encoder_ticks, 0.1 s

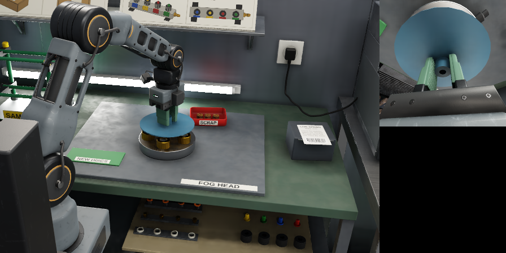R joints 24 24 98 0 58 95, 486 -192 106, 0 0 -100, 87 -49 1, 25. Torso joints 454. Base. Camera -670 -404 698, 88 11 -47, 14 -99 3
2323,2322,3158,2047,2709,3134,25,454,0,0,2048

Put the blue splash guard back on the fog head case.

2323,2325,3161,2047,2702,3134,19,454,0,0,2048
